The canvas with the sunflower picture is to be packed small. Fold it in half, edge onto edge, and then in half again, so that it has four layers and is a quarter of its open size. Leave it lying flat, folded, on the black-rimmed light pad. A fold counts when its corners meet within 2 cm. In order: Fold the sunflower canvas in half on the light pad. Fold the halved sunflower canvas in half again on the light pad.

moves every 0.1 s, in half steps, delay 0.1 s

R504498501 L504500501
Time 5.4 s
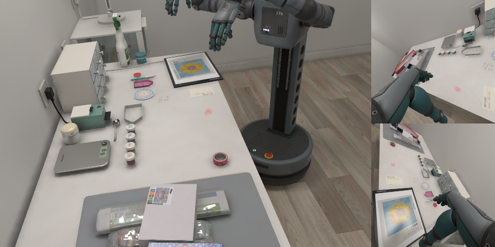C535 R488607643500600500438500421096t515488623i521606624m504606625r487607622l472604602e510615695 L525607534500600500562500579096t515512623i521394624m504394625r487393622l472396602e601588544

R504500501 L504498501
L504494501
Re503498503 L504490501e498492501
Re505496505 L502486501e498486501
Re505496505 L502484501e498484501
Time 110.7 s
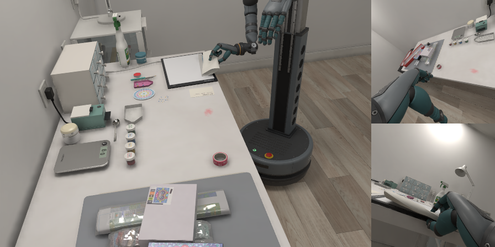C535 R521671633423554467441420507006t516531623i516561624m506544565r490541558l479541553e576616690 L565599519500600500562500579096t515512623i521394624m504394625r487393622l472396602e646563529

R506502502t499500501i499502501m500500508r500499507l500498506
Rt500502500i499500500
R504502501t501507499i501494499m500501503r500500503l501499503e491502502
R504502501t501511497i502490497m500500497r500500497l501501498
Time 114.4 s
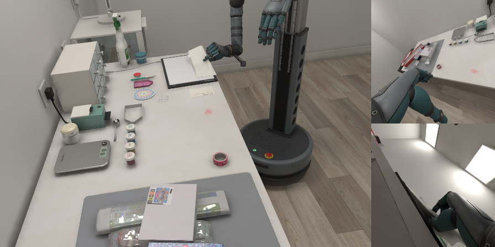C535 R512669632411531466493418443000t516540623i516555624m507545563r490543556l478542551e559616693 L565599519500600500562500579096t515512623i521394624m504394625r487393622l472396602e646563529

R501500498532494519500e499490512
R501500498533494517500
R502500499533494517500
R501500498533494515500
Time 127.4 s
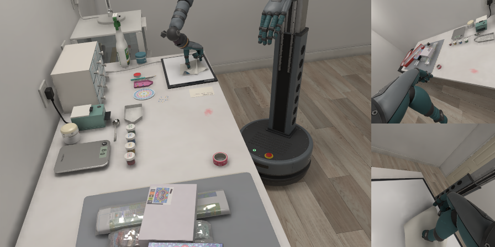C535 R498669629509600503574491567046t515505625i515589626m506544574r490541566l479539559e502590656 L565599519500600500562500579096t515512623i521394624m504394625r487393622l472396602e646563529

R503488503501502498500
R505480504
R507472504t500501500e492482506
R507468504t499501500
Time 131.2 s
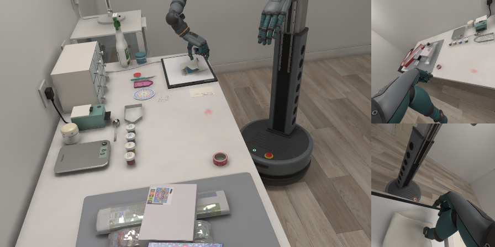C535 R504657613500600500595500470035t515512624i515582626m506544573r490541566l479539559e501582672 L565599519500600500562500579096t515512623i521394624m504394625r487393622l472396602e646563529

R503500503499602502500
R503500503499596502500
R504498501498574499500
R502498499498548499500
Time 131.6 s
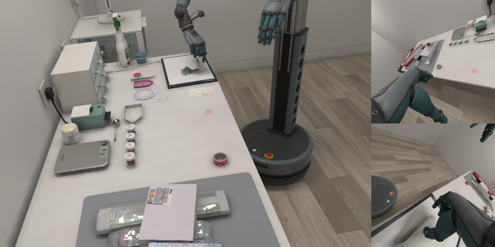C535 R504657613500600501547501411035t515513624i515582626m506544574r490541566l479539560e505572686 L565599519500600500562500579096t515512623i521394624m504394625r487393622l472396602e646563529

R500500500500536500500
R502500501500532500500
R502498501499532502500
R503498503500532500500
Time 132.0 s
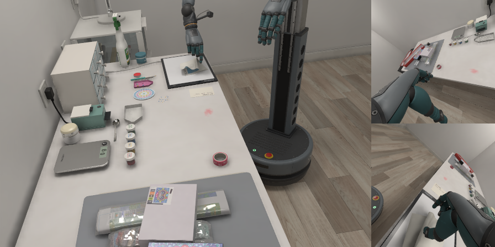C535 R504657613500600500517500401035t515513624i515582626m506544574r490541566l479539560e506569689 L564599519500600500562500579096t515512623i521394624m504394625r487393622l472396602e646563529

R504498501500532500500
R504500501500532500500
R502500499500534500500
R500500500500534500500t500499500
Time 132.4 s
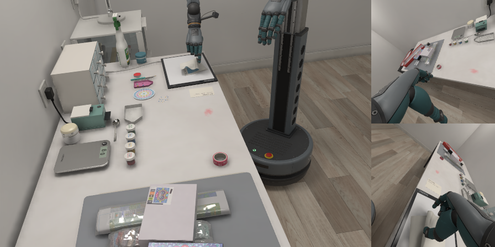C535 R505657613500600500493500400035t515513624i515582626m506544574r490541566l479539560e507568690 L564599519500600500562500579096t515512623i521394624m504394625r487393622l472396602e646563529

R500498500500534500500
R502498501500534500500
R502498499499534502500
R502500501499554502500
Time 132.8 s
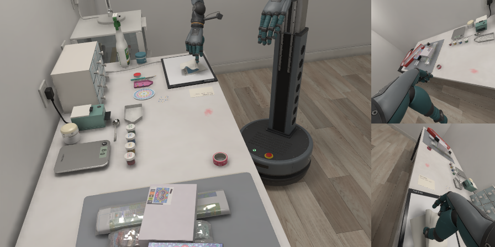C535 R504657613501600500468500405035t515512624i515582626m506544574r490541566l479539560e507568690 L564599519500600500562500579096t515512623i521394624m504394625r487393622l472396602e646563529

R502500501500582500500e503550490
R502500501500580500500
R503506503500558500500
R500506500499534502500
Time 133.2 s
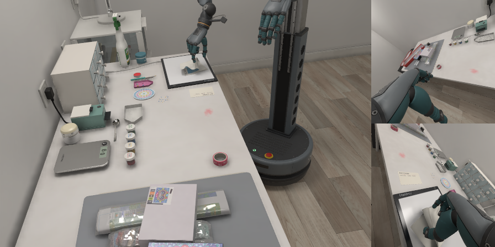C535 R505657613500600500426500433036t515512624i515582626m506544574r490541566l479539560e508577688 L565599519500600500562500579096t515512623i521394624m504394625r487393622l472396602e646563529

hold
R501500502
hold
Ri500501500
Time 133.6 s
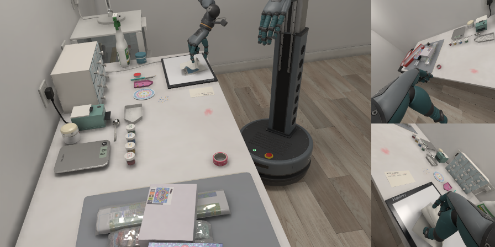C535 R504658613500600499416499445036t515512624i515582626m506544574r490541566l479539560e508581687 L565599519500600500562500579096t515512623i521394624m504394625r487393622l472396602e646563529

R501502502499506504500t500497500i500503500
R499508504494518513500t500499500i500501500
R499510504491522516500t500495500i500504500
R501510504492518514500
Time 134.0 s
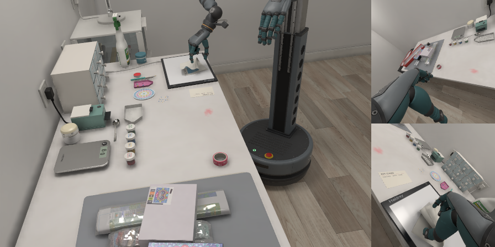C535 R504659613494600497412493452038t515510624i515583626m506544574r490541566l479539560e509584686 L565599519500600500562500579096t515512623i521394624m504394625r487393622l472396602e646563529

R501508504494514513500i500503500
R501508504494514513500t500499500i500501500
R499512504494516513500t500497500i500504500
R499518504496518515500t500500501i500501500
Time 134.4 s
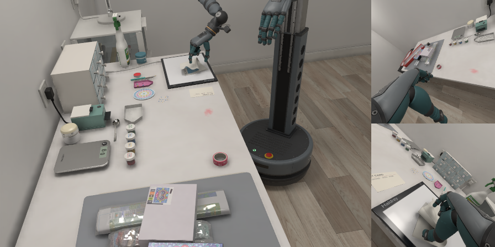C535 R503661614483598493409482464043t515507624i515587626m506544574r490541566l479539560e512591685 L565599519500600500562500579096t515512623i521394624m504394625r487393622l472396602e646563529

R499522504496516515500t500495500i500505500
R499524502497510512500
R499524502
R500522500501502496500t500501500
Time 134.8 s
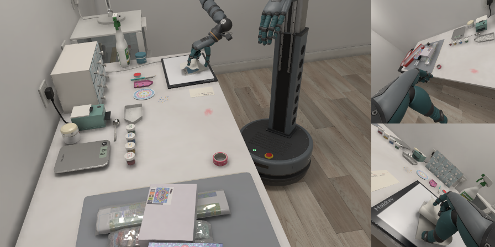C535 R502666614473596492408472474050t515502624i515592626m506544574r490541566l479539560e516599683 L565599519500600500562500579096t515512623i521394624m504394625r487393622l472396602e646563529

R498518499504502487500t500504500i500498500l500500499
R496512499505500481500m500500498r500500499l500500498
R498514501506500477500m500500497r500500498
R496512501506500479500t501504500i500498500l501500498
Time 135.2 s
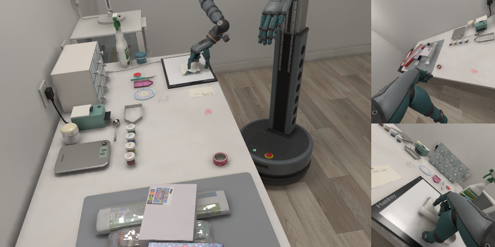C535 R502669614484599496405484474048t514504624i515590626m506544573r490541565l478539559e516599682 L565599519500600500562500579096t515512623i521394624m504394625r487393622l472396602e646563529

R498508501504500485500r500500498
Rr500500499
hold
R501502502r500500501
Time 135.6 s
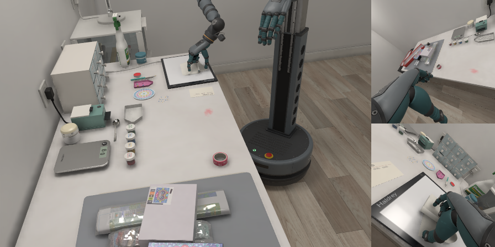C535 R502670614494600498404494474046t514505624i515589626m506544571r490541563l479539557e514597682 L565599519500600500562500579096t515512623i521394624m504394625r487393622l472396602e646563529

Rm500500501l500500501
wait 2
R501502502499498502500m500500501
R503502503i500501500m500500502r500500502l500500502
R508502502
R508502502499498502500t500506501i500496500m500500499r499500500l501500500
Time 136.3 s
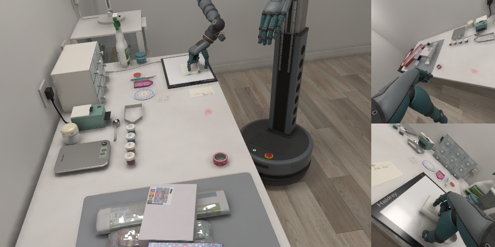C535 R502670614494600498404493473046t515505624i515589626m506543573r490541565l479539558e514597682 L565599519500600500562500579096t515512623i521394624m504394625r487393622l472396602e646563529

R508502502m500500497r500500497l500500498
R507502504499498502500
R507504504t501505500i500497500m500500497r500500497l500500497
R503504503r500501498
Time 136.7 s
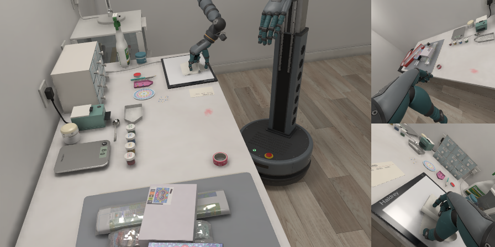C535 R503670614493600498404493472040t514510625i515585626m506544571r490541563l478539558e514597683 L565599519500600500562500579096t515512623i521394624m504394625r487393622l472396602e646563529

Rt501504500i500497500m500500498r500501498l501501498
Rt501504500i500497500
hold
hold
Rm500500501r500500501
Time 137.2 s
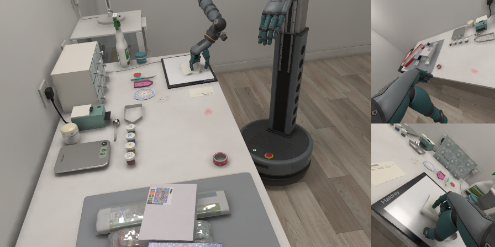C535 R504670615493600498404493472035t515512624i515581626m506544569r490541561l479540555e514597683 L565599519500600500562500579096t515512623i521394624m504394625r487393622l472396602e646563529

R501504502499506502500t500507500i500496500
R501504504500510500500t501508500m500500499r500500499
R502504507500512500500t501508499i500495499m500501498r500500498l500500499
R502504507499516502500t501508499i500495499m500500497r500500497l500501498
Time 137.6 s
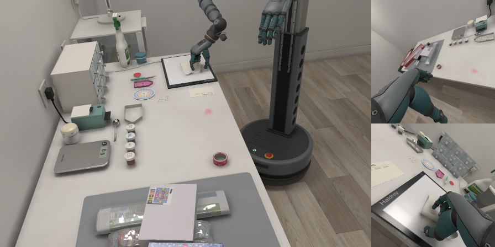C535 R504670615494600498403493476030t514516624i515578626m506544569r490541561l479540555e514598682 L565599519500600500562500579096t515512623i521394624m504394625r487393622l472396602e646563529

R504502507501518502500t501507499i501495499m500500498
R504502507501518502500t501506500
R504502507499516502500t500505500i500497500
R507502506499516502500t500503500
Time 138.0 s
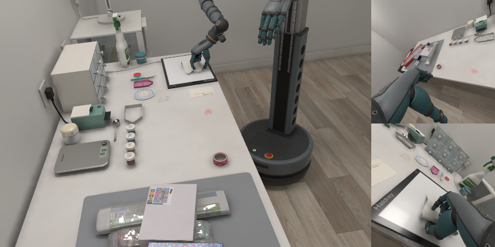C535 R504670616493600499401493489021t515522624i516573625m506544566r490541559l479541553e516601681 L565599519500600500562500579096t515512623i521394624m504394625r487393622l472396602e646563529

R505502505i499499500m500500501r500500501l500499501
Rm500500502r500500502l500499502
Rm500500503r500500503
Rt500499501i500500501m500500503l500499502
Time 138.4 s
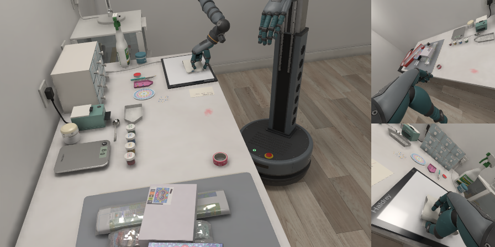C535 R505670617492600499400492495019t515524624i515572625m506544568r490541560l478540555e517603680 L565599519500600500562500579096t515512623i521394624m504394625r487393622l472396602e646563529

Ri500501501r500500502l500500502
R503502503m500500502
R506502502499500502500t500498500i500499500m500500502r500499503l500500502
R508502502t500497500m500500502r500499503
R508502502501500502500m500500502l500500502
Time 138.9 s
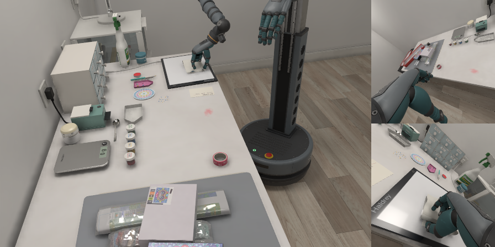C535 R505670617491600499401491495018t515525624i515573626m506544571r490541563l478540557e517603680 L565599519500600500562500579096t515512623i521394624m504394625r487393622l472396602e646563529

Rt500496501m500500502r500500502
R504502501500500500500m500500502l501499502
Rt499495501m500500502l501499501
hold
Rt500498501i500497500
R505504504499500502500t500503500i500495499m500500499r500500499l500500499
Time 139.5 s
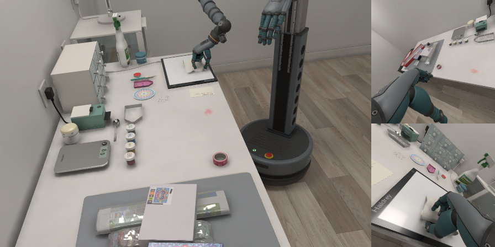C535 R505670617490600499401490496019t515524624i515573626m506543574r491540566l479539560e518604680 L565599519500600500562500579096t515512623i521394624m504394625r487393622l472396602e646563529

R508504502t500504499i500494499m500500497r500500497l500500498
R510504503501500502500t500505499i500495499l500500497
R508502502501500504500m500500497r499500497
R505502504m500500497r499500497l501501498
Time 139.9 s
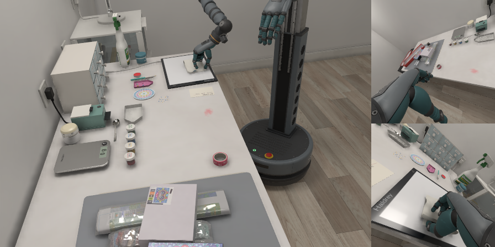C535 R506670617489599499401489496013t515527623i515568625m506543572r491540564l479539558e519604680 L565599519500600500562500579096t515512623i521394624m504394625r487393622l472396602e646563529

R506502502499500502500i500497500m500500497l500501498
Rt500502500r500501498
Rm500501498r500501498l500501499
Rt500502500i500497499
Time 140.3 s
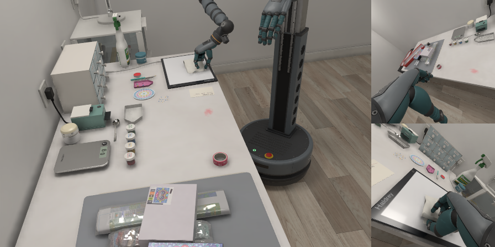C535 R507670617487599499401487496009t515530623i515566625m507543568r490540561l479540555e519605680 L565599519500600500562500579096t515512623i521394624m504394625r487393622l472396602e646563529

hold
R501502502501502502500
R501500504501510511500t500500501i500499500m500500502r500500501l501499501e507516483
R503498505501522519500t500497501i500502501r500500503l500500502
R503498505502528521500t500495501i500504501m500498505r500500504l500500502
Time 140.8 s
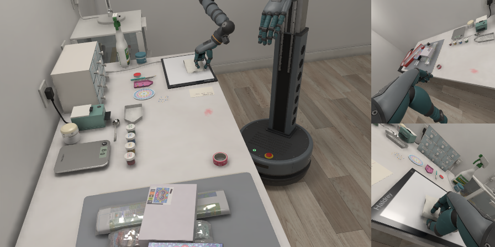C535 R507670617484599500401484500008t515531623i515564624m507544567r490541560l479540555e520607678 L565599519500600500562500579096t515512623i521394624m504394625r487393622l472396602e646563529

R503498505503530519500t500494501i500505501l500500502
R500498506501532517500t500492500i500504500m500499504r500500502l500500502
R500498506501534513500i500502500r500500502
R501498504499534510500t500490500i500504500l500500501e551538475
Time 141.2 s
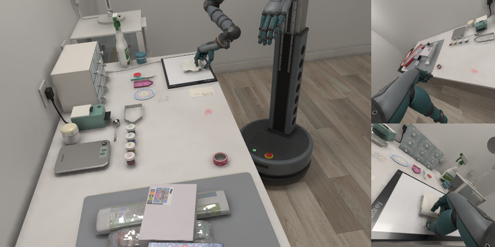C535 R507669618471595506407470521014t515527624i515569625m507542572r490541564l478540557e526614672 L565599519500600500562500579096t515512623i521394624m504394625r487393622l472396602e646563529

R501498504499534510500i500503500m499501501r500499501e584548482
R501498511501532511500t501489500i500505500r500499501e588544481
R503498511502530509500l501499501e573532475
R501500511500524506500t500489500i500505500e552520477
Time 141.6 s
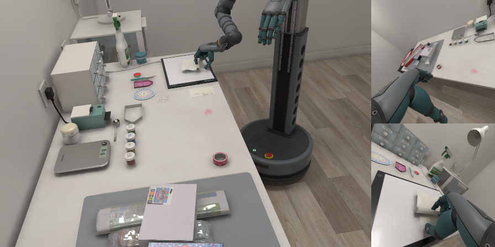C535 R507668619466593514418464544023t515520624i515573625m506543574r490540566l478540558e541623668 L565599519500600500562500579096t515512623i521394624m504394625r487393622l472396602e646563529

R499500510496520505500t499490501e536514483
R499500510496518505500t499489500i500505500e529510485
R500502508496516505500t499490500e528508483
R500502508497516503500t499489500i500505500e526508482
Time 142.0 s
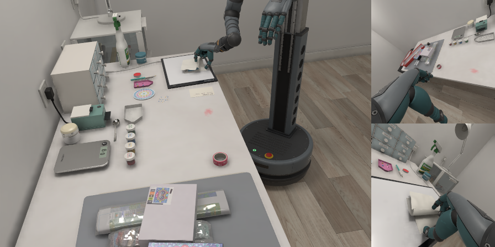C535 R507668621465592518428461558033t516513624i515578625m506543574r490540566l479539559e550627664 L565599519500600500562500579096t515512623i521394624m504394625r487393622l472396602e646563529

R500502508495516503500t499489500e524506482
R500502508495516503500t498488500i499505500e519504484
R500502508495514503500i500503500e513504489
R500504508495510503500t499487499i500505500e510502494
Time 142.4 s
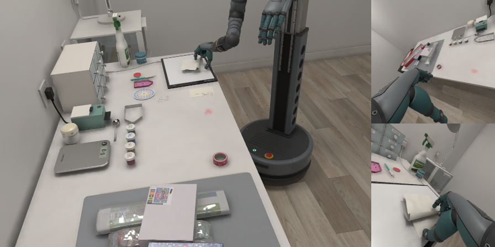C535 R506667623466592520437462568041t515507624i515583625m506543574r490540566l479539559e555628661 L565599519500600500562500579096t515512623i521394624m504394625r487393622l472396602e646563529

R500504508493508502500
R500504508493506502500t499487498i500505500
R500504508493506502500t499488498i500504500
R500504508491508502500t500487498i500505500
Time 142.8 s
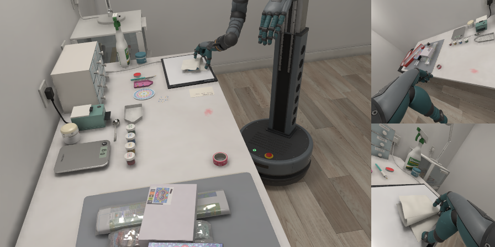C535 R506667625466592518443465574049t515502624i515589625m506543574r490540566l479539559e557628661 L565599519500600500562500579096t515512623i521394624m504394625r487393622l472396602e646563529

R500504506491506502500t501489499
R501504504
R502504501499502502500t500493499
Rt500496499
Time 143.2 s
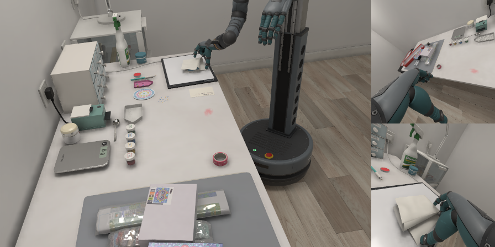C535 R506667626466593514447468579059t515494624i515593625m506543574r490540566l479539559e558628663 L565599519500600500562500579096t515512623i521394624m504394625r487393622l472396602e646563529

Rt500498499
Rt500499499
Rt500501500
R498504501t500502500
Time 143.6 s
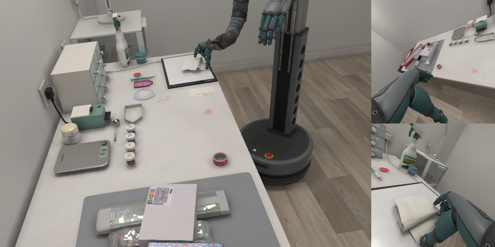C535 R506667626465593514448469579060t515493623i515593625m506543574r490540566l479539559e558628662 L565599519500600500562500579096t515512623i521394624m504394625r487393622l472396602e646563529

Rt500503500
R498500501499498502500t500505501i500498500
R499492504492498506500t500509502i500495501m500500498r500501498l500500499
R501490504490502512500i500495501m501500497r500500497l500500497
R505494504491512518500t500506501i500496500m501500497r500500497
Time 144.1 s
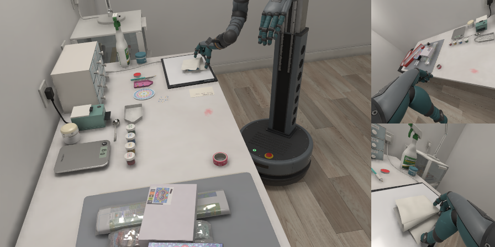C535 R506666626463592511448470580052t515500625i515590626m506543573r490540565l479539559e559628664 L565599519500600500562500579096t515512623i521394624m504394625r487393622l472396602e646563529

R506500500492518523500t500500499i500501499m500500502r500500501l500500501
R507502498493520525500t500499500
R507502498493522525500t500503500i500498500m499500500r500501500l500500501
R507502498492522523500t499500500i500499500m500500501r500500501l500500501
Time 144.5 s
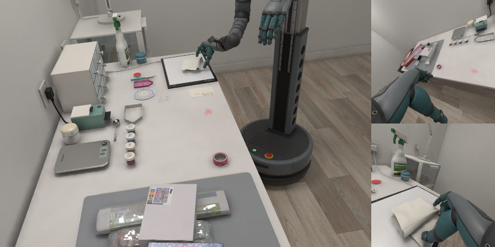C535 R507666626449585511465468588049t515502625i515590625m506543574r490540565l478539559e562628661 L565599519500600500562500579096t515512623i521394624m504394625r487393622l472396602e646563529

R504506499493518517500t500504500i500495500m500500499r500500499l501500500
R504512501500512508500t500500499i500502500m500500501r500500501l501500501
R502512501501508502500r500500501
Rm500500501
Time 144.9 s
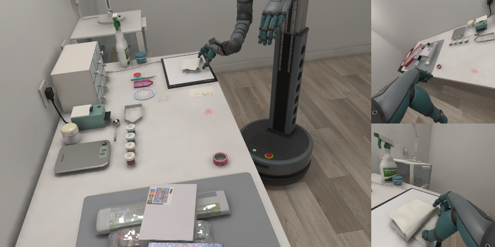C535 R508667625442580516480467592045t515505624i515588626m506543573r490541565l479539559e564629656 L565599519500600500562500579096t515512623i521394624m504394625r487393622l472396602e646563529

hold
Rt499498500
hold
Rt499497501
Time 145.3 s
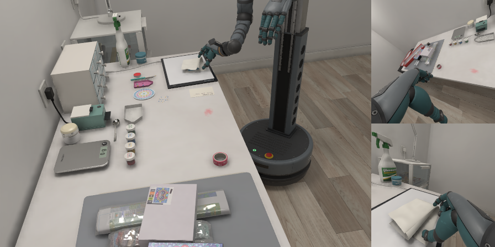C535 R508668625442580516481467593046t516505624i515590626m506543574r490540566l479539560e564629655 L565599519500600500562500579096t515512623i521394624m504394625r487393622l472396602e646563529

hold
Rt499496500
R499504504498500499500
R498506506490500497500t499499500i500497500
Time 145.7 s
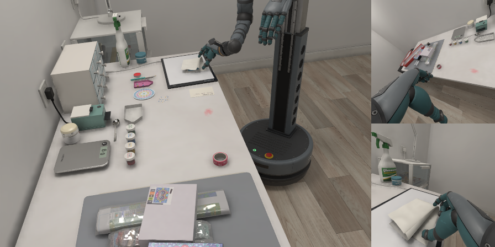C535 R508667625442580516481468593046t516506625i515590626m506543574r490540566l479539560e564629655 L565599519500600500562500579096t515512623i521394624m504394625r487393622l472396602e646563529

R498510508483502495500t499501500i500496500m500500498r500500498l500500499
R500510508479502494500t499500500i500498500m500500499r500500499
R499510510478502496500t500497500i500503500
R499510512480502497500t499494500i500506500m500500501r500500501l500500501
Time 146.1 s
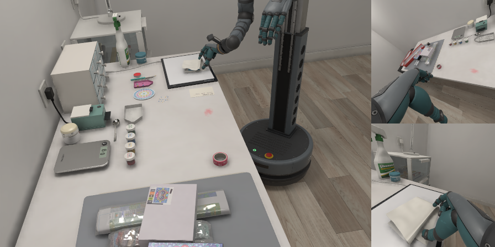C535 R508669626445583505481481596044t516506625i515587625m506543573r490540565l479539559e566629658 L565599519500600500562500579096t515512623i521394624m504394625r487393622l472396602e646563529

R499510510482502497500t499495499i500504500
R498510508485502496500t499493499i500504500
R498508506487502496500i500503500
Rt498494499
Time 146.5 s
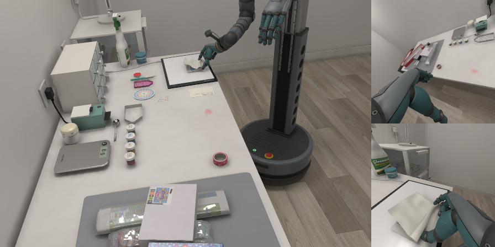C535 R507670628447584496483494598053t516501624i515595625m506543574r490540566l479539560e568628662 L565599519500600500562500579096t515512623i521394624m504394625r487393622l472396602e646563529

R501502502i499500500
hold
Ri499499500
Rt498500500i500498500
